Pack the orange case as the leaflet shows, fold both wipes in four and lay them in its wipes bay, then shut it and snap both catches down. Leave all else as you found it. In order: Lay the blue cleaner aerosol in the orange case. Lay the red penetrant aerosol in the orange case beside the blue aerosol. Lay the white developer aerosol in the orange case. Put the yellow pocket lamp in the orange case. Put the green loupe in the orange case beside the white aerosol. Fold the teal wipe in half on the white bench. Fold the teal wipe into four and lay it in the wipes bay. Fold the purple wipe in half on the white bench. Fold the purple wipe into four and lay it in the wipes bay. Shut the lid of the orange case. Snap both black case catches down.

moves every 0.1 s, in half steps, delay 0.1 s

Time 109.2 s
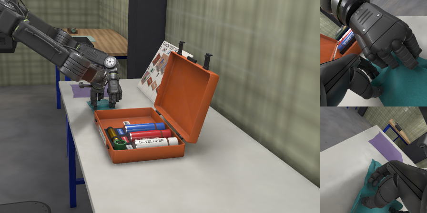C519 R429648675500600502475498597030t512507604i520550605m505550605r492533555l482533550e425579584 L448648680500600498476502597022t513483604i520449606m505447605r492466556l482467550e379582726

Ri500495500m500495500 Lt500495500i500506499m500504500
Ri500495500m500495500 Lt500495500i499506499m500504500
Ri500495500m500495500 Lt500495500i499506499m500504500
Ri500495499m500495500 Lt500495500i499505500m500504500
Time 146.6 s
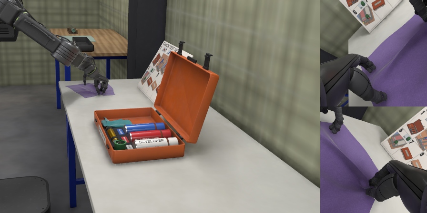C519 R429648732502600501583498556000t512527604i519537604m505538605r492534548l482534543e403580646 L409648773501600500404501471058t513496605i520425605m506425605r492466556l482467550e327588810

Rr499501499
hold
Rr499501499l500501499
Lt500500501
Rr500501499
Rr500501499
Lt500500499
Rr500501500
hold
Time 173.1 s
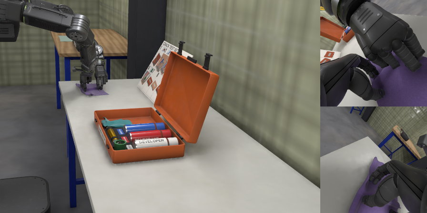C519 R403648746499600502466498594031t512512604i520555606m505556605r492534556l482533550e412557668 L422648753501600499465501594031t512488604i520445606m505444605r492466556l482468550e364559801

Rt500506500i500493500m500495500 Lt500494500i500506500m500505500
Rt501506500i500493500m500495500 Lt500494500i500506500m500505500
Rt501506500i500493499m500495500 Lt500494500i500506500m500505500
Rt501506500i500493499m500494500 Lt500494500i500506500m500505500
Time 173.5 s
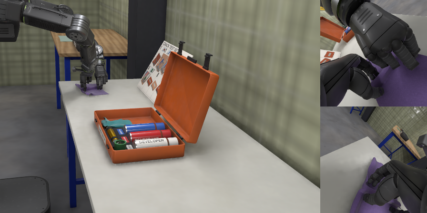C519 R403648746499600502466498594021t512515605i520548606m505551606r492534556l482533550e412557668 L422648753501600499465502594022t512485604i520451606m505450605r492466556l482468550e364559801

Rt500507500i500493499m500494500 Lt500494500i500506500m500505500
Rm500494500 Lt500494500i500506499m500505500
Rt500507500i500495499m500494500 Lt500494500i500507498m500505500
Rt501508500i500496499m500494500 Lt500493500m500505500
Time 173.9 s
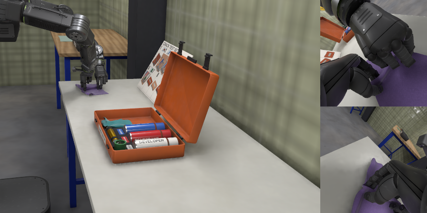C519 R403648746499600502466498594010t512519605i520541605m505543606r492534556l482533550e412557668 L422648753501600498465502594009t512479605i520459605m505456605r492466556l482468550e364559801

Rt501509500m500494500 Lt500493500m500505500
Rt501510498i499497499m500496498 Lt500493500m500504500
Rt502519495i497493497m499492496r500500498l500501498 Lt500497500m500501500
Rt503527490i496490495m498489493l501500498 Lt501488497i498503499m500504498r500500499l501499499
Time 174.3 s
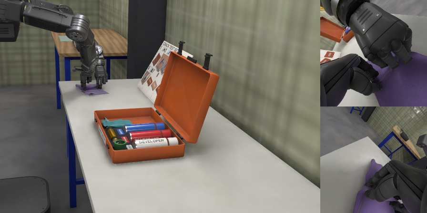C519 R403648746500600502466498594002t512524605i520538604m505539605r492534556l482533550e412557668 L422648753501600499465502594003t513476605i520460605m505461605r492466556l482468550e364559801

Rt503526490i496490495m498488493r500500497 Lt502479493i497508497m499508495r500500497l501500498
Rt503526490l501500498 Lt503473489i496511495m498511493
Ri497490495r500500498 L499506498l501500498
R499504498r500500498l500500498 L499504498r500500498l501500498
R499502498r500500498l500500498 L500502500i497512495m498511494r500500498
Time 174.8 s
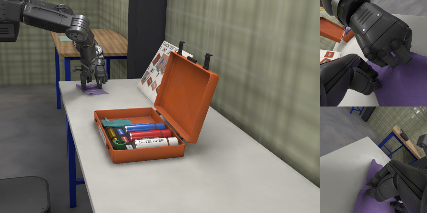C519 R403648746499600502466498594000t512526605i519537604m505538605r492534552l483533547e412557668 L422648753501600498465502594000t512473604i518460605m506461605r492466553l483467548e364559801

Rt503526490r500500498 Lr500500498l500500498
Rr500500498l500501498 Lt503474490r500500498l500500498
Rr500500498 L499502498m498512493r500500498
Rr500501498 Lr500500498l500500498
Rl500501499 Lr500500498
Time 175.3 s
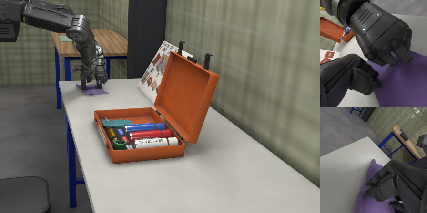C519 R403648746499600502466498594000t512526605i520537604m505539605r492534549l482534544e412557667 L422648753501600498465502594000t513474605i520461605m505462605r492466550l482467545e364559801

R499494498r500501499 L499494498l500499499
R499480498r500501499l500501499 L499480498r500499498l500499499
R497468500 L499468498t503473489
R496460498 L497460500l500499499
R495466496r499501499 L497466500r499499499
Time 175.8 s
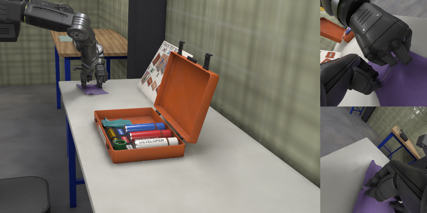C519 R404646746499600502466498594000t512526605i520536604m505539605r492535548l482535543e413555667 L423646753501600498465502594000t513473605i520461605m505461606r492466548l482466544e364557802

L497478500
Ll500499500
Lr500499500
hold
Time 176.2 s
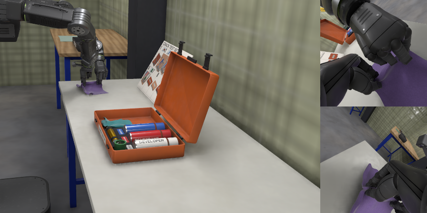C519 R403642746499600502466498594000t512526605i520536604m505539605r491536547l482535543e413550667 L422642753501600498465502594000t513473605i520461605m505461606r491465547l482465543e364553803

hold
R497476500 L497476500
R497452500 L497452500
R497428500 L499428498
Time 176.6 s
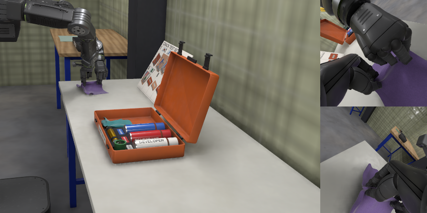C519 R403641746499600502466497594000t512526605i520536604m505539605r491536547l482535543e413550667 L422641753501600498465502594000t513473605i520461605m505461606r491464547l482465543e364553804

R496416498 L499416498
R496408498e503436481 L499408498
R496406498 L499406498
R499406498 L496404498
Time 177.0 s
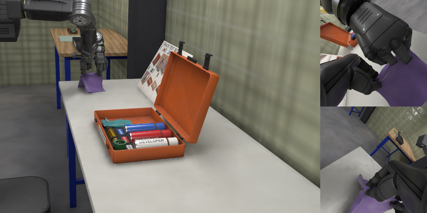C519 R403628746499600502466497594000t512526605i520536604m505539605r491536547l482535543e414538666 L423628753501600498465502594000t513473605i520461605m505461606r491464547l482465543e363542806

R499406498 L497404500
R497410500 L499408498
R496416498 L499416498
R496428498 L499428498
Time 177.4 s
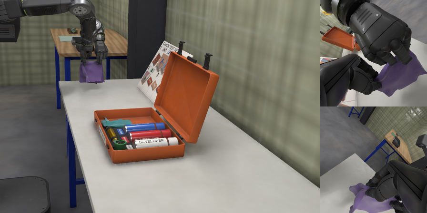C519 R403612746499600502466498594000t512526605i520536604m505539605r491536547l482535543e414527662 L423612753501600498465502594000t513473605i520461605m505461606r491464547l482465543e361531808

R499442498 L497440500
R499462498 L497462500
hold
L499494498
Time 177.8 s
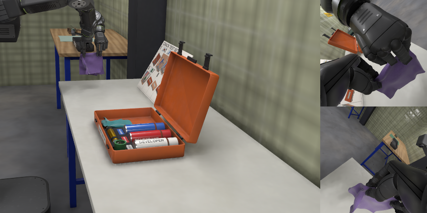C519 R403602746499600502466498594000t512526605i520536604m505539605r491536547l482535543e413521660 L422602753501600498465502594000t513473605i520461605m505461606r491464547l482465543e359525809

hold
hold
R496500498
hold
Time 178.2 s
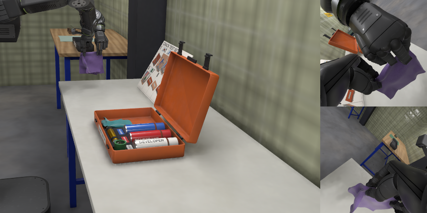C519 R404601746499600502466497594000t512526605i520536604m505539605r491536547l482535543e413521660 L423601753501600498465502594000t513473605i520461605m505461606r491464547l482465543e358525809

hold
hold
hold
hold
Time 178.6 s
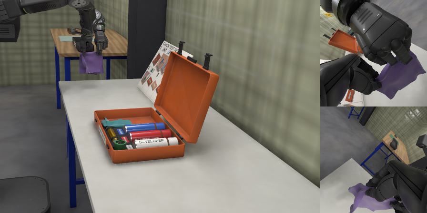C519 R403601746499600502466498594000t512526605i520536604m505539605r491536547l482535543e413521660 L422601753501600498465502594000t513473605i520461605m505461606r491464547l482465543e358525809

hold
hold
hold
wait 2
B501495500
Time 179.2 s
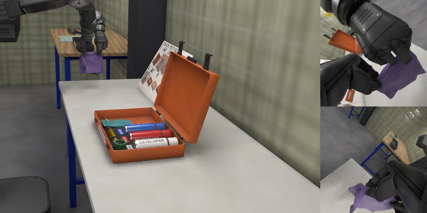C519 R403601746499600502466498594000t512526605i520536604m505539605r491536547l482535543e413521660 L422601753501600498465502594000t513473605i520461605m505461606r491464547l482465543e359525809

B503487500
B506479500
B508471500
B509462501
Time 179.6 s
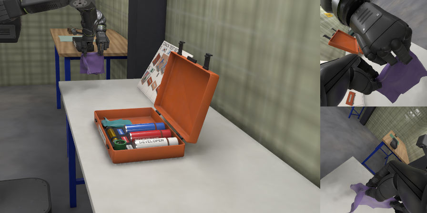C519 R406601741499600502465498594000t512526605i520536604m505539605r491536547l482535543e416521655 L426601748501600498465502594000t513473605i520461605m505461606r491464547l482465543e361525805

B511455501
B513449501
B514444500
B515439500
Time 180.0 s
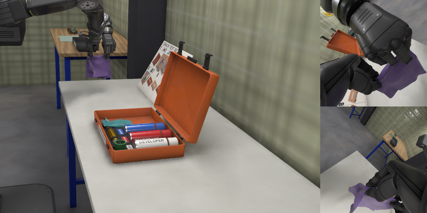C519 R419601720499600502465498594000t512526605i520536604m505539605r491536547l482535543e429521634 L438601727501600498465502594000t513473605i520461605m505461606r491464547l482465543e375525783

B516436501
L499498496 B517433501
B517432501
B517431501
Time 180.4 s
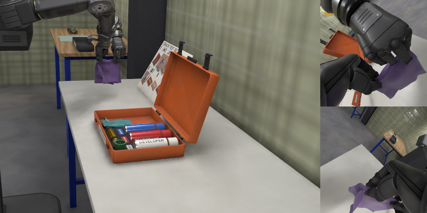C519 R433601699499600502465498594000t512526605i520536604m505539605r491536547l482535543e441521615 L452601706501600498464502593000t513473605i520461605m505461606r491464547l482465543e386525765

B517432501
B516434500
B516437500
B515441501
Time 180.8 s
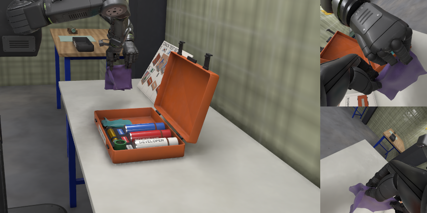C519 R449601673499600502465497594000t512526605i520536604m505539605r491536547l482535543e457521590 L468601680501600498464502593000t513473605i520461605m505461606r491464547l482465543e402525739

B514446501
B512452501
B510458500
B508465500
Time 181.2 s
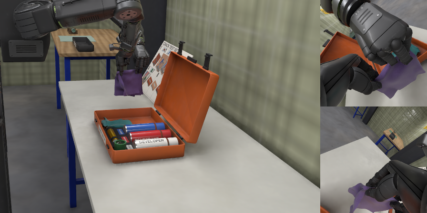C519 R461601653499600503465497594000t512526605i520536604m505539605r491536547l482535543e470521570 L480601661501600498464502593000t513473605i520461605m505461606r491464547l482465543e414524719

B507473500
B505482501
B502491500
hold
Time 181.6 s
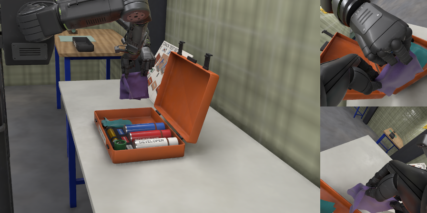C519 R467601644499600503465497593000t512526605i520536604m505539605r491536547l482535543e477521559 L486601651501600498464502593000t513473605i520461605m505461606r491464547l482465543e421524708

hold
hold
hold
hold
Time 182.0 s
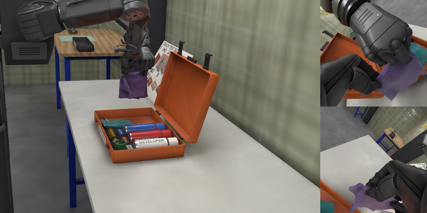C519 R466601645499600502465498594000t512526605i520536604m505539605r491536547l482535543e477521558 L485601652501600498464502593000t513473605i520461605m505461606r491464547l482465543e421524707

hold
hold
hold
hold
